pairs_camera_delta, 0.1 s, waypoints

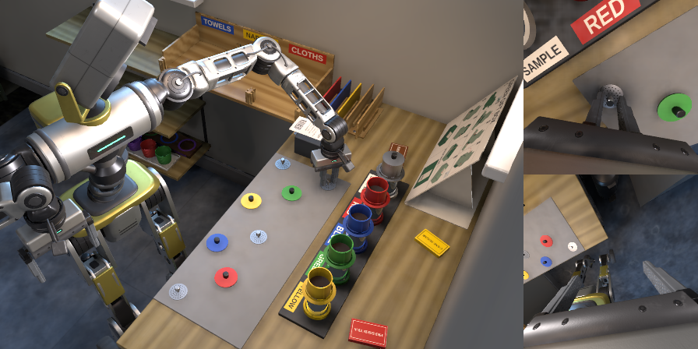R -388 166 1037, 2 69 73, -72 51 -47, 110. L 206 17 1604, 2 69 72, -96 21 -18, 24. Base. Camera 1209, -2 -69 -73

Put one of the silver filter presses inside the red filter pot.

R: position x=+0 y=+0 z=+0 | L: position x=+0 y=+0 z=-1 rotation rx=-0.1 ry=-0.3 rz=-0.2 grip=-16 | base forward=+0 left=+0 turn_left=+0.0
